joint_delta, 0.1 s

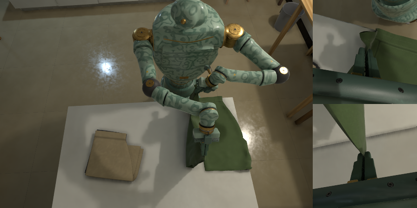R joints 100 -3 -81 60 78 -97 -88, 687 41 252, 64 -3 -77, 0 100 -5, 2. L joints 93 45 -89 143 106 -78 -61, 303 62 162, -8 -43 -90, 0 90 -43, 4. Torso joints 260. Base. Camera 922 -146 1246, -45 -3 -89, 2 100 -4

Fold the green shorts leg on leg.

R493451488448464529499498 L454580517510493538399496 B500500500
